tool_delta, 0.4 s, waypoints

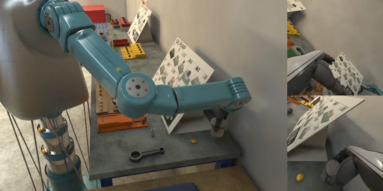R 264 503 663, -11 99 8, 48 -1 88, 49, tips 15 13 124, 21 77 125, 4 77 125. L -274 424 1096, 66 -11 -74, -74 6 -67, 96, tips 15 12 123, 21 -106 124, 4 -106 125. Base. Camera 588, -1 50 86, 100 1 0

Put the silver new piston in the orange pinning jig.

R548464459500500500485t503532492i499478495m500488497 L500500500 B500500500
